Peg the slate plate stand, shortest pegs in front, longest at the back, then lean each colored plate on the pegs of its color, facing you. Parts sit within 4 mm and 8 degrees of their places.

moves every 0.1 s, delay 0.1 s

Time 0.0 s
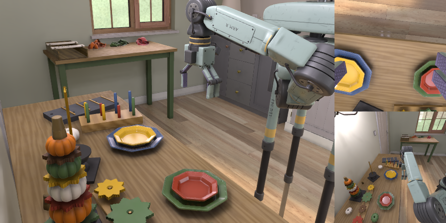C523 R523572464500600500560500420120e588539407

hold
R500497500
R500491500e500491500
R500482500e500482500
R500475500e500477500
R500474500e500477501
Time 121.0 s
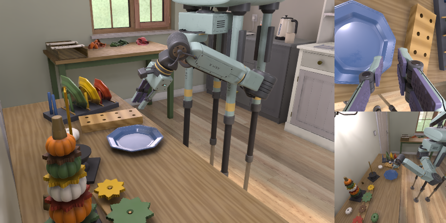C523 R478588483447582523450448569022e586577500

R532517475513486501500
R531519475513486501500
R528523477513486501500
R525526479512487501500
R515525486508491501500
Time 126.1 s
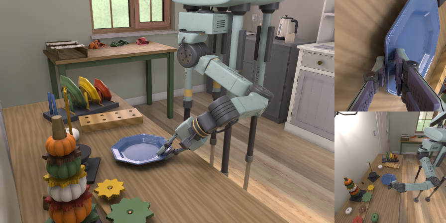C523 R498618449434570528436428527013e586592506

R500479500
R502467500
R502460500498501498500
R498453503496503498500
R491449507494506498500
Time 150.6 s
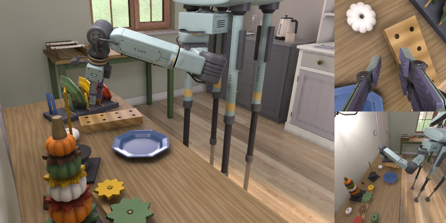C523 R431584491478594527508475596027e534555479

R456494528491515498500
R456494529492515498500
R455493530492516498500
R455494529492516498500
R456495529492516497500
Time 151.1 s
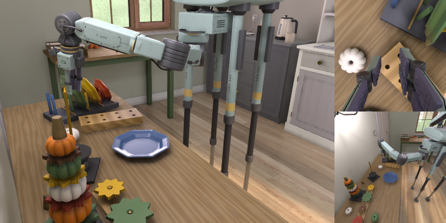C523 R405581508489598516538489592027e498544485

R457496529492516497500
R456498528492516497500
R456500528493516497500
R459506526493515498500
R464511524493513499500
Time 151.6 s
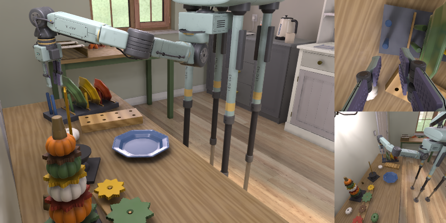C523 R382580523499600505563497578027e470539504

R475515517495509499500
R486517508497505499500
R495512501
hold
hold
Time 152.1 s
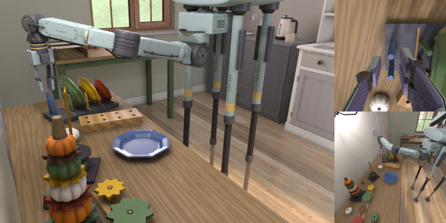C523 R375586528501600500570500572027e462541511

hold
R499507501
R499514502
R500517501
R500516500500500500473
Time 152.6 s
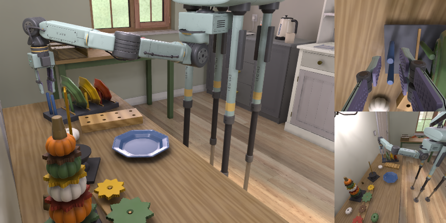C523 R375591528500600500570500572027e462543510

R500515500
R500513501
R500508502
R500503504
R500501503
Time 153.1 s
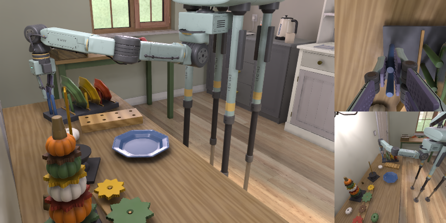C523 R375596529500600500570500572010e462546510

hold
hold
R500499501
R500498501
hold
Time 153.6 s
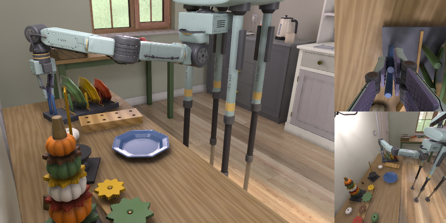C523 R375596529501600499570500572009e462546510

hold
R500494500
R500491500
R500491500
hold
R500495500
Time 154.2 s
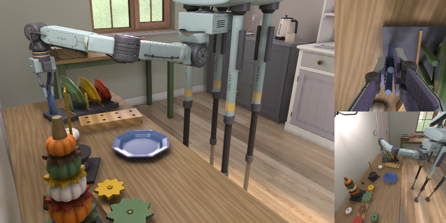C523 R375594529501600499570500572009e462545510

hold
R500496501
R500491501
R500485500
R500483500501500501500
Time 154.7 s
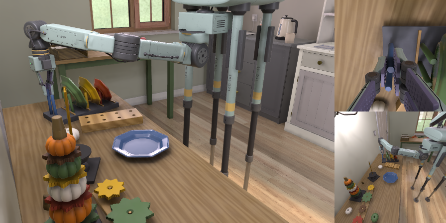C523 R375590530500600500570500572009e462543511

R501487500
R500494499
R500500500
hold
hold
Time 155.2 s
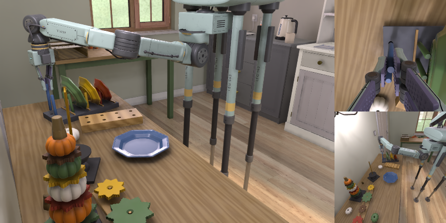C523 R375587530500600500570500572009e462541511

R500506499
R500512499
R500514499
R500511500
R500510500
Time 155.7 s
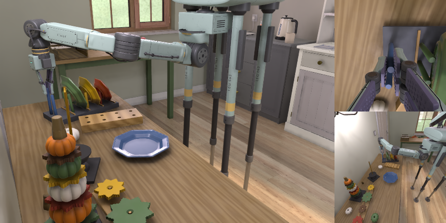C523 R375592529500600500570500572009e462544510

R500510500
R500513500
R500515500
R500515500
R500514500
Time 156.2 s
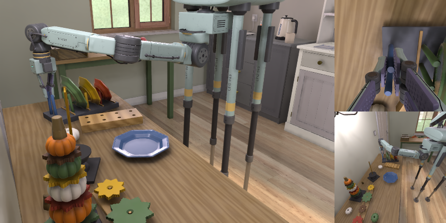C523 R375596529499600500570500572009e463546509

R500514500
R499517500
R499521499
R499523499
R500524499
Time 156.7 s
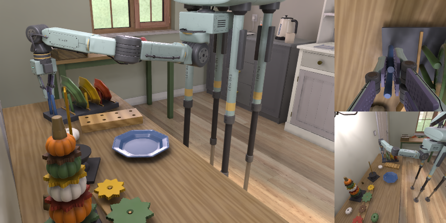C523 R375596530499600500570501571009e463546509

hold
hold
R500516499
R500508499
R500504498501500499500
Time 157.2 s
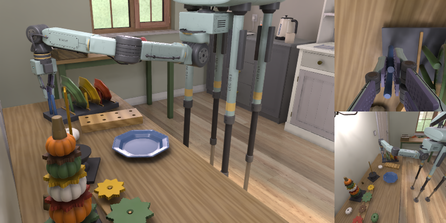C523 R375596530499600500570501571009e463546509

R501502498501500500500
R502501498501499501500
hold
hold
hold
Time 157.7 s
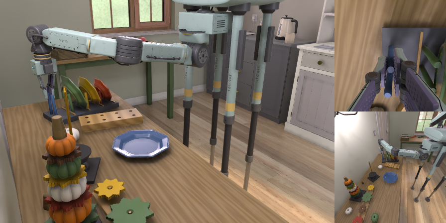C523 R375596529497600502569500572009e464546507

R501501499500500500500
R501501498501500500500
hold
R501501499500500500500
hold
hold
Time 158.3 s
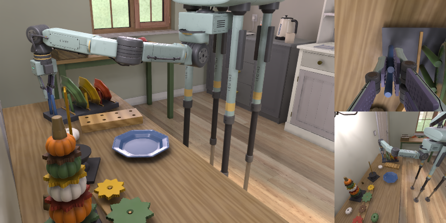C523 R376596529496600503570500572009e465547506

R501501499500500500500
R501501498501500500500
hold
hold
hold
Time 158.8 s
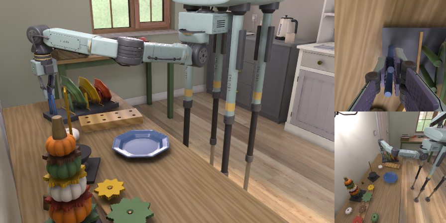C523 R376596529496600504569500572009e465547506

R499501500499501498500
R498501500499501496500
R496501500499500495500
R496501500499500495500
hold
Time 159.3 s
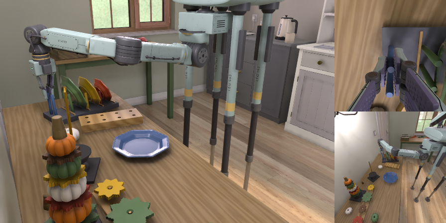C523 R375596529501600504570496572009e461546510

hold
hold
R499501499500500499500
R499501498501500498500
hold
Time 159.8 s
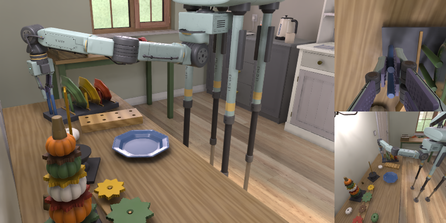C523 R374596529504600504570495572009e460547512

hold
R501501499499500502500
R503501500499500504500
R504501500499500505500
R504501500499500504513
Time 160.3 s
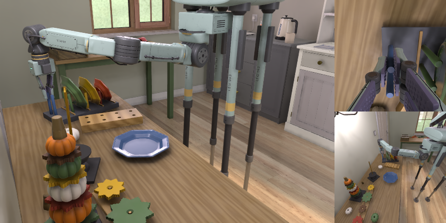C523 R375596529499600503570498571009e463546508

R502501500499500503500
hold
hold
R500500500
hold
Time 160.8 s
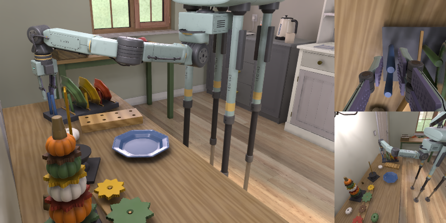C523 R376596529496600502570501571022e465546506

R500500500500500499505
hold
hold
hold
R500498500
R500489500
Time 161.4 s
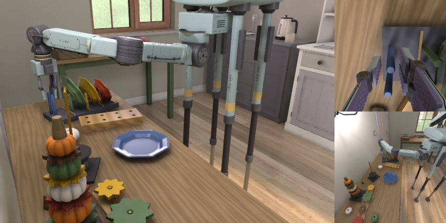C523 R376596529497600502570500571027e465546507

R501477500500499501500
R505464497501498501500
R511457492502496501496
R524465484504492501500
R536476476506488502500e536495470
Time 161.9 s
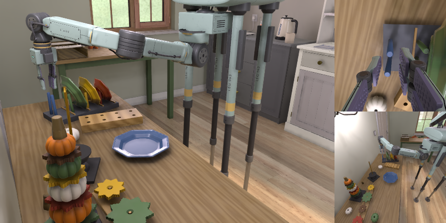C523 R379580526495600504567500575025e470538504

R543489471507485502500e548506463
R545497470508484502500e552509464
R544503470508484502500
R545506470509484502500
R545509470509484502500
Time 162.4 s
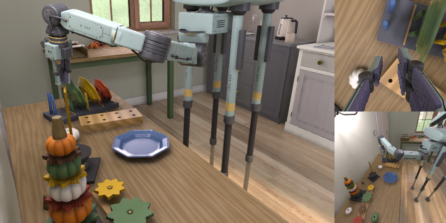C523 R402577511488598515544492590023e498543486

R545510470508484502500
R544510471508485502500
R545510470509485501500
R545510470509485501500
R544510470509485501500
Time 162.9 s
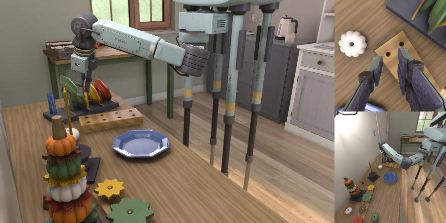C523 R426582495478594525517479596023e528552479

R544510470509485500500
R544509471510485500500
R545510470510485500500
R545510470510486499500
R543509471510487499500
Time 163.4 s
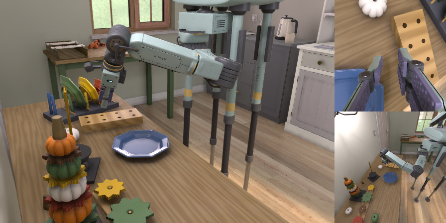C523 R447586481469589533493464593023e550561481

R544509470511486499500
R544509471511487499500
R545510470511487499500
R544511470511487499500
R542511471511487498500
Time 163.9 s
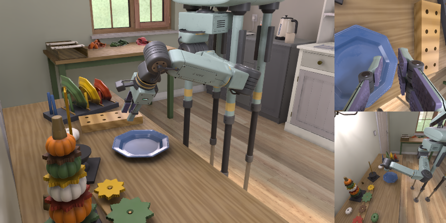C523 R473592463459581542469445577023e569569488

R543513471512487498500
R542515472512487499500
R539520474511487499500
R532522479509489498500
R521523487506492498500
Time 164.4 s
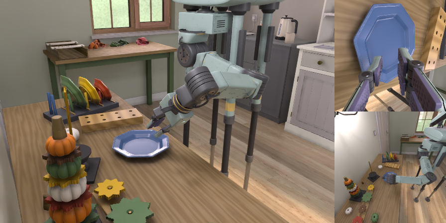C523 R495600449450572548452431554023e576575493

R510521495503496499500
R502513499501498500500
R500504500
hold
hold
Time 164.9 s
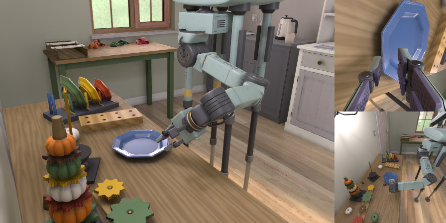C523 R499607446448570548448429548023e577578494

hold
hold
R498508502
R497516504
R495518506
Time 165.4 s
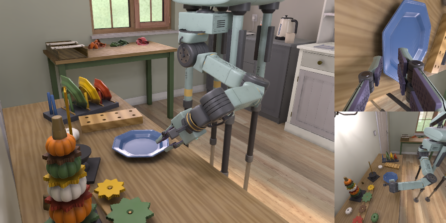C523 R498610447448571548448429548023e577579494

R493514507
R492512508
R493509507
R494507506
R494505506
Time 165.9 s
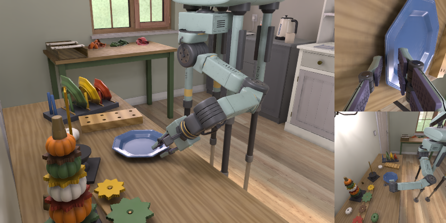C523 R495616451448571548448429548023e577583496

R494505506
R494504505
hold
R499501501
R500500500500500500477
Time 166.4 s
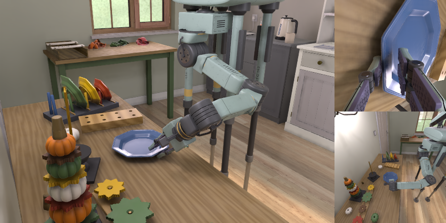C523 R492618453448571548448429548023e577585496

R500500500
R500500500
hold
hold
hold
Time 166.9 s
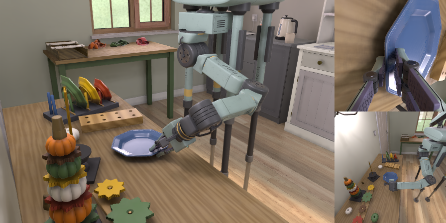C523 R492618453448571548448429548014e577585496

hold
hold
R500500500
hold
hold
R500490500
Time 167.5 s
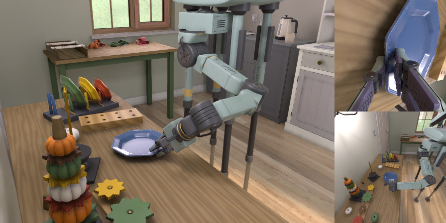C523 R492618453447570548449428547013e577585496

R500479500
R501467499
R500459498498502499500
R492453501495504499500
R483451505493506499500
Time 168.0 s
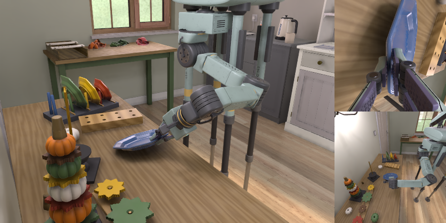C523 R492603452448571549449429549006e577576493

R473448511491509501500
R468453515490511502500
R462462517489512502500
R457467519489513503500
R456473521490513503500
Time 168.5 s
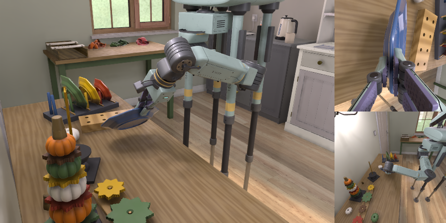C523 R476581459458581542460442571006e566561487

R454475522489514503500
R454478522489514503500
R453478523489514503500
R454478525490515502500
R456478526490515502500
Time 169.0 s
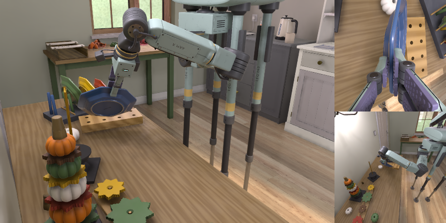C523 R453571470465588533480459589006e552552482

R456478527490515501500
R456478527489515501500
R456478529490515500500
R457478530491516500500
R458478531491516499500
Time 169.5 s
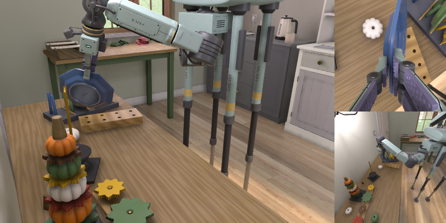C523 R429561485475594522506479597006e528539481

R460478531491516499500
R460478532491516499500
R460478534492516499500
R461479534491516498500
R463480534491516497500
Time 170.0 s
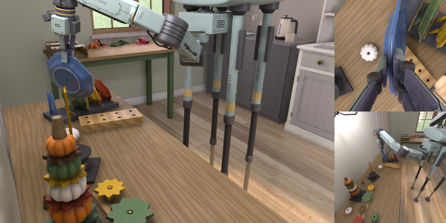C523 R405550504485598511538496592006e494525494

R462481535492516497500
R463484534492516498500
R464490534492516498500
R468496532492514498500
R478504524494510499500
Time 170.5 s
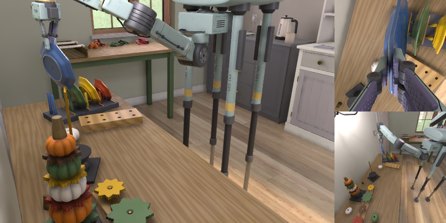C523 R385543522494600498564506577006e470519515

R490510514497506500500
R497508505499503500500
hold
R501497500
hold
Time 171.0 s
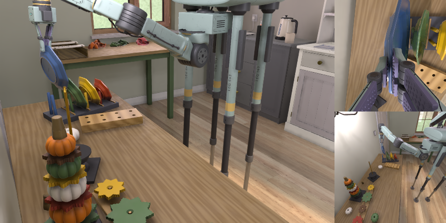C523 R381547527494600494570509571005e467520517

hold
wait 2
R502496500
hold
R501496500
hold
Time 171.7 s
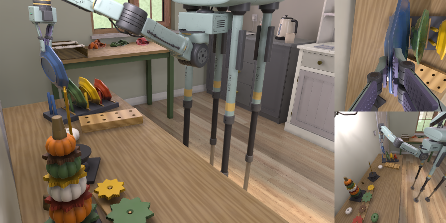C523 R381547527494600494570509571005e467520517

hold
R502506502
R503516503499500501500
R504525503
R504529504499500501500
